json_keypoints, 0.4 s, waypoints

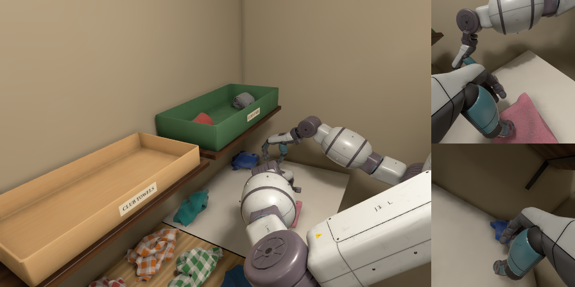R 739 -325 879, 20 1 -98, 98 0 20, 40, tips 22 28 153, 30 88 154, 5 89 154. L 568 -98 862, 5 -25 -97, -17 95 -26, 54, tips 22 -20 154, 30 -95 155, 5 -95 155. Base. Camera 200 774 1518, 57 -71 -41, -79 -61 -5
{"right": {"points": [714.7, -325.9, 996.9, 709.7, -325.0, 873.3, 768.7, -324.9, 885.5], "thumb": [21.6, 27.7, 153.2], "index": [29.5, 88.2, 154.3], "middle": [5.4, 88.6, 154.4]}, "left": {"points": [562.5, -67.6, 978.3, 562.0, -62.9, 852.8, 574.5, -133.4, 872.0], "thumb": [21.8, -20.4, 153.5], "index": [30.1, -94.9, 154.9], "middle": [5.5, -95.1, 154.8]}, "base": [0.0, 0.0, 0.000]}

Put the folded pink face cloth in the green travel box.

{"right": {"points": [714.8, -325.7, 996.8, 709.8, -325.0, 873.2, 768.7, -324.9, 885.5], "thumb": [21.8, 27.8, 153.3]}, "left": {"points": [554.7, -9.6, 961.5, 554.8, -9.7, 837.5, 565.2, -69.4, 853.3], "thumb": [21.8, -26.4, 153.5], "index": [30.1, -88.9, 154.9], "middle": [5.5, -89.6, 154.8]}, "base": [0.8, -0.4, 0.000]}
